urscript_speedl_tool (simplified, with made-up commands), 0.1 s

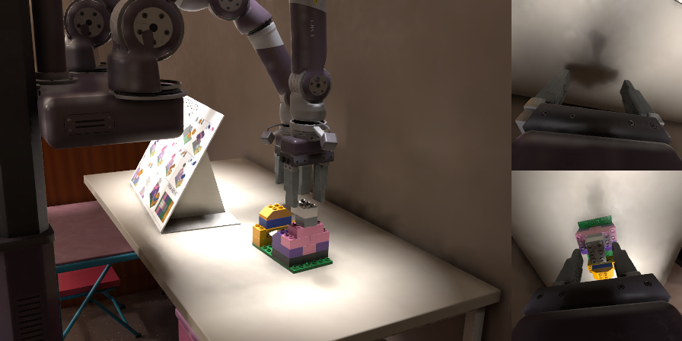R 103 343 1037, 0 100 0, -86 0 -51, 55. L 99 409 1340, 1 100 0, -51 0 86, 94. Base. Camera 481, 0 27 96, 100 -2 0

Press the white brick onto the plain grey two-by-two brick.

right: speedl(in_tool([0.095, -0.022, -0.118, 0.00, 0.00, 0.00]), a=5)
right: rq_move(37)
left: speedl(in_tool([0.000, 0.000, 0.000, 0.00, 0.00, 0.00]), a=5)
left: rq_move(1)
set_base([0.000, 0.000, 0.00])
